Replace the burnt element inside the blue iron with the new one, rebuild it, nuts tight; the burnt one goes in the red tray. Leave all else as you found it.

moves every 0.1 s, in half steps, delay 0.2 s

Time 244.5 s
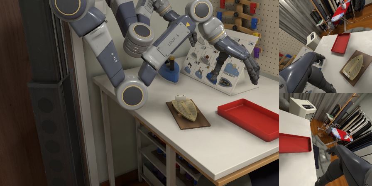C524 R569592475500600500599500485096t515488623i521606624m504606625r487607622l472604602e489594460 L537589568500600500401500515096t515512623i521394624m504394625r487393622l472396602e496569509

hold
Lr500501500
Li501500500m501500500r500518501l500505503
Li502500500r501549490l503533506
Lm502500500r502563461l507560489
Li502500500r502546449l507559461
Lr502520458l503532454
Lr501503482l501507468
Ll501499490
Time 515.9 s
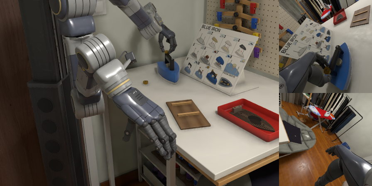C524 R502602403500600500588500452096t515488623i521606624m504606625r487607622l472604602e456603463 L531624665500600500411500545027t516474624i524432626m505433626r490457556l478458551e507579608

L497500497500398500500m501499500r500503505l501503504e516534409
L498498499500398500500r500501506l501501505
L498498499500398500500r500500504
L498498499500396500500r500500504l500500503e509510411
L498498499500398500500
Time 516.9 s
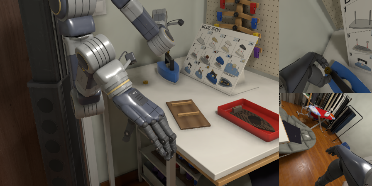C524 R502602403500600500588500452096t515488623i521606624m504606625r487607622l472604602e456603464 L531624665500600500489500401029t515475624i524431626m506431626r490460566l478461559e518586564

L502498501497406501500
L499498502500404500500
L499496502500400500500
L499496502499396502500
L497496501499396502500
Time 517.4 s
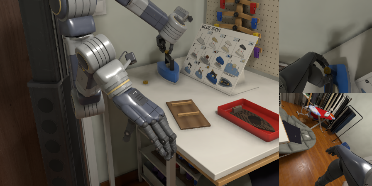C524 R502602403500600500588500452096t515488623i521606624m504606625r487607622l472604602e456603464 L531625665500600499571499430029t515475624i524431626m506431626r490460566l478460559e530574568

L497496501502420501500
L497496501502462501500
hold
hold
hold
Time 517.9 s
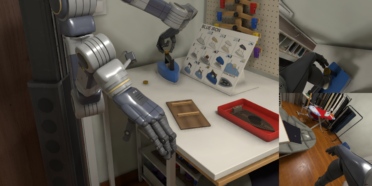C524 R502602403500600500588500452096t515488623i521606624m504606625r487607622l472604602e456603464 L531624665499600500599501489029t515475624i524431626m506431626r490460566l478460559e533563588

hold
L498502499499502497500t500495500i499506500m500506500
Le503494497
L499500497500502500500i500506500m500506500
L499498497500504500500t499501500i500506500m500506500
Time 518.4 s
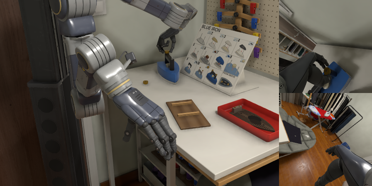C524 R502602403500600500588500452096t515488623i521606624m504606625r487607622l472604602e456603464 L531625665500600500599500488025t515473624i524433626m506433626r490460566l478460559e533563588

L498500499500504500500t499499499i500502499m500502499
L498500499500506500500t500490497i499505498m500505497r500500499l501500499
L501500498500512500500t501481495i499507497m499507496r500500497l501500497
L501500498500522500500t502477493i498510497m499510496
L499500497500554500500r500500497
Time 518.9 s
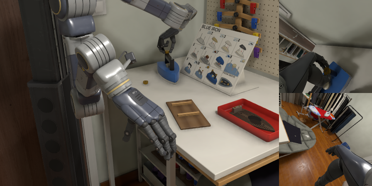C524 R501602403500600500588500452096t515488623i521606624m504606625r487607622l472604602e456603464 L531625665500600499599500484019t516472624i524438625m507437625r490460565l479460559e533563587

L499500497501588498500r500500497l500500498e489546409
L499502497501602498500t501480494i499511497l501500498
L499502497500604500500m500511496r500500497l501499498
L499502497500600500500r500500497l500499498e472536441
L498502499500596500500
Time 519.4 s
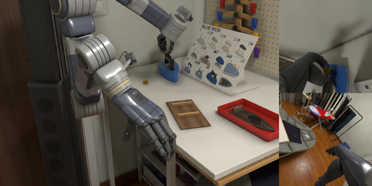C524 R502602402500600500588500452096t515488623i521606624m504606625r487607622l472604602e456603464 L532625665500600499566499425017t517469624i524437626m506437625r490460561l479460555e531572570

L498500499500594500500t500481493i498511496r500499497l500500498
L498500499501592498500
L498500499501594498500l500499498
L498500499501600498500
L498500499501604498500r499499499
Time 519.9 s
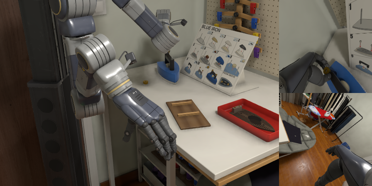C524 R502602403500600500588500452096t515488623i521606624m504606625r487607622l472604602e456603463 L532625665499600499482499402017t516470624i524438625m506437625r490459557l479460552e522582563

L498500499501606498500e473510582
L498500499500608500500
L498500499498606499500r500498499
L498500499499606497500e490472600
L498498499501606498500
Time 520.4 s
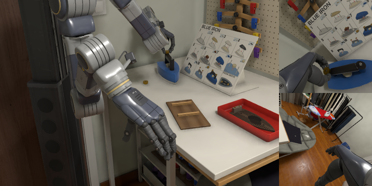C524 R501602403500600500588500452096t515488623i521606624m504606625r487607622l472604602e456603464 L532625665499600500407499462017t516471624i524439625m506437625r490458556l478458551e513588581

L498498499500606500500
L498498499500604500500
L498498499501584498500
L498498499501542498500
L498498499
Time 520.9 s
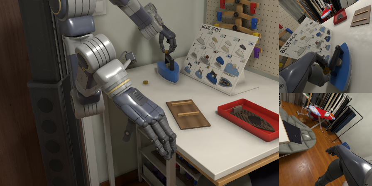C524 R502602403500600500588500452096t515488623i521606624m504606625r487607622l472604602e456603464 L531625665500600500418500557017t516471624i524439625m506438625r490457556l478458551e508579607

L498498499500500500500
hold
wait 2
L498498499500498500500t500483495i498507498m500508497
L498498499500496500500t500494498i499503499m500503499
L498498499500494500500t500501500i500499500m500499500
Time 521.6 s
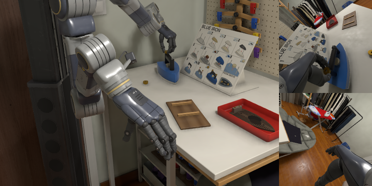C524 R502602403500600500588500452096t515488623i521606624m504606625r487607622l472604602e456603464 L531625665500600500424500565017t516471624i524439625m506438625r490457556l478458551e506576611

L498498499500490500500t500502500i500498500m500498500
L498498499500480500500t500503500i500497500m500497500
L498498499500464500500t500504500i500496500m500496500e513514473
L499498497500436500500i500495500m500495500r500501502l500500502
L499498497500410500500t499502501i500496500m500497500r500502506l500501504
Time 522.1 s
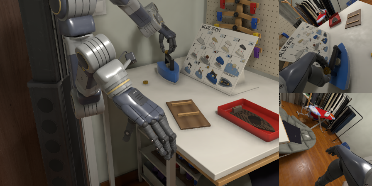C524 R502602403500600500588500452096t515488623i521606624m504606625r487607622l472604602e456603464 L531625665500600500418500558023t516473624i524436625m506435626r490457556l478458551e507578609

L499498497500400500500t499500500r500502504l501503504e519536412
L497498497500398500500r500502507l501502505
L497498497500398500500l500500503e513528404
L496498499500398500500r500501505l500500503
L498498499500398500500r500500502e511510409
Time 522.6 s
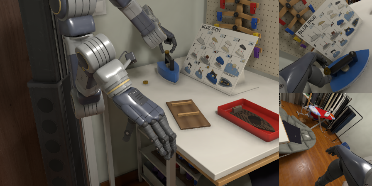C524 R502602403500600500588500452096t515488623i521606624m504606625r487607622l472604602e456603464 L532625665500600500402500480030t515476624i524431625m506431626r490459561l479461556e512586590

L498500499500398500500r500500501
L500500500499400502500l501500501
L500498500499402502500e548462446
L503498499500404500500
L503500499499408502500
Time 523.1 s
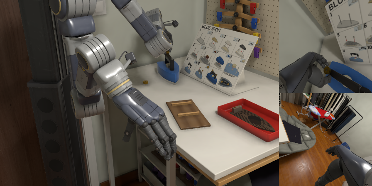C524 R502602403500600500588500452096t515488623i521606624m504606625r487607622l472604602e456603464 L531625665500600499462499408030t515476624i524430625m506431626r490460566l478461559e516587567

L503500499499410502500
L502500501499408502500
L499498502499404502500
L499496502500400500500
L499496502500398500500
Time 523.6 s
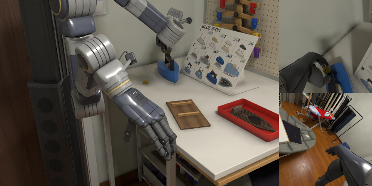C524 R502602402500600500588500452096t515488623i521606624m504606625r487607622l472604602e456603463 L531625664500600499548499412030t515476624i524430625m506431626r490460566l479461559e529575564

L497498501500398500500
L497496503500416500500e506452590
L497496501500458500500
L498496499500490500500
hold
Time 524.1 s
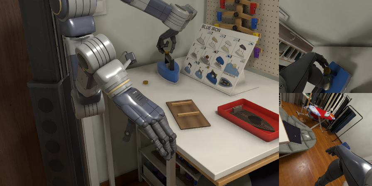C524 R502602403500600500588500452096t515488623i521606624m504606625r487607622l472604602e456603463 L532625665500600500599500484030t515476624i524430625m506431626r490460566l479461559e534563586

L499498497
hold
Lt500498500i500503500m500504499
Lt500496500i500505500m500506499
Li500505500m500506500
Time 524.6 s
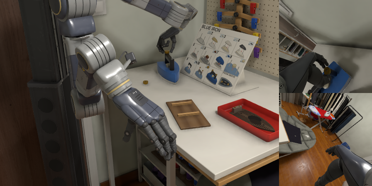C524 R502602403500600500588500452096t515488623i521606624m504606625r487607622l472604602e456603463 L532625665500600500599500488030t515476624i524430625m506431626r490460566l479461559e534562588

L499500497500502500500t500496500i500505500m500505500
L499500497500504500500t500501500i500505500m500499500
L498500499500504500500t500501500i500501500m500501500
L498500499500506500500t500493498i499503498m500504498
L498500499500510500500t501486496i498507497m500508497r500500497l500500497
